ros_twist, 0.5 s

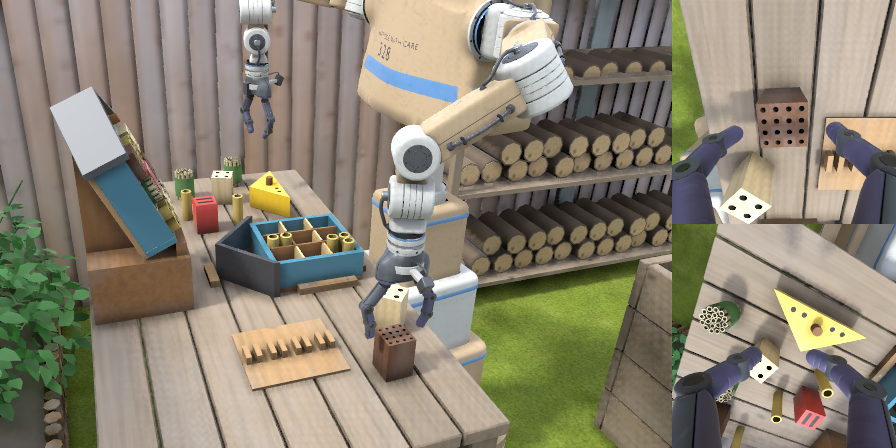R 303 -336 193, 0 -1 -100, -29 96 -1, 42, tips 0 -29 146, 0 29 146. L 380 456 98, 1 -1 -100, 100 -10 1, 80, tips 0 49 146, 0 -48 147. Base. Camera 919 1174 715, -45 -78 -44, -88 48 4

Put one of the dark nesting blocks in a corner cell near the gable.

right_twist: {linear: {x: -0.001, y: 0.000, z: 0.000}, angular: {x: 0.00, y: 0.00, z: 0.00}}
right_gripper: {position: 0.041}
right_thumb: {thumb_x: 0.000, thumb_y: 0.000, thumb_z: 0.000}
right_index: {index_x: 0.000, index_y: 0.000, index_z: 0.000}
left_twist: {linear: {x: -0.001, y: -0.003, z: -0.041}, angular: {x: 0.01, y: 0.02, z: 0.00}}
left_gripper: {position: 0.053}
left_thumb: {thumb_x: 0.000, thumb_y: -0.029, thumb_z: 0.000}
left_index: {index_x: 0.000, index_y: 0.027, index_z: 0.000}
cmd_vel: {linear: {x: 0.000, y: 0.000}, angular: {z: 0.000}}
